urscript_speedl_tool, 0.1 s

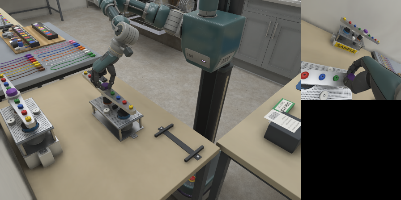R -185 496 756, 1 100 -1, -95 1 -31, 15, tips 24 35 122, 23 60 124, 7 70 126, -10 43 56, -22 42 51. Base. Camera 1458, -1 60 80, 100 1 0

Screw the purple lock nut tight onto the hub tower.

speedl(in_tool([0.007, 0.009, -0.004, 0.00, 0.02, 2.00]), a=5)
rq_move(252)
set_thumb([-0.014, -0.026, 0.013])
set_index([0.006, 0.021, 0.013])
set_middle([-0.004, 0.016, 0.010])
set_ring([0.000, 0.000, 0.000])
set_little([0.000, 0.000, 0.000])
set_base([0.000, 0.000, 0.00])
